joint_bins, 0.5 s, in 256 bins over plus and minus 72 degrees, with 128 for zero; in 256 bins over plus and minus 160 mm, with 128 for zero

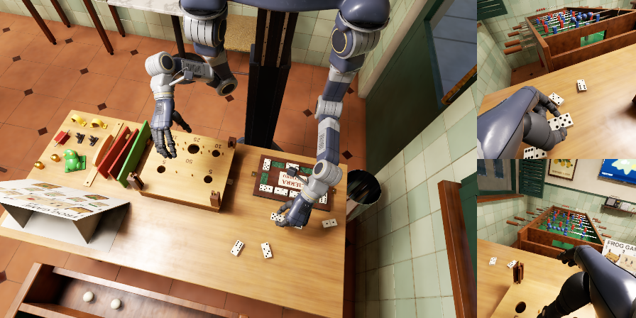R joints 14 -13 41 138 57 -91 -11, 330 -271 1054, 30 40 -87, 95 -23 22, 96, tips 15 -12 123, 21 106 124, 4 106 125, -13 107 122, -28 104 102. L joints 28 7 -35 90 29 -58 1, 483 71 860, -6 -43 -90, -99 15 0, 10, tips 16 -30 124, 16 -64 125, 7 -45 63, -10 -43 56, -22 -41 51. Torso joints 671. Base. Camera 776 -63 1789, -48 -3 -88, -9 100 2

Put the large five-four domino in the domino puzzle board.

128 128 128 128 128 127 128 255 128 128 128 128 128 128 128 128 128 128 128 128 128 128 128 139 132 117 126 149 109 93 0 128 128 128 128 128 128 128 128 128 128 128 128 128 128 128 127 128 128 128
